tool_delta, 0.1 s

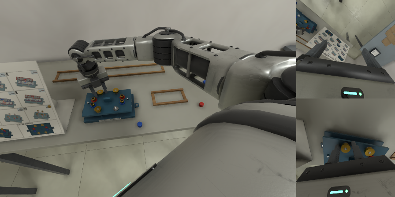R -225 437 377, 0 100 0, 85 0 52, 37. L -516 -24 8, 0 100 0, -81 0 -59, 110. Base. Head -36 52. Camera 1329, 0 79 61, 100 0 0

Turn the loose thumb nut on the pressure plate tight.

R500500501500500511464 L500500500 B500500500
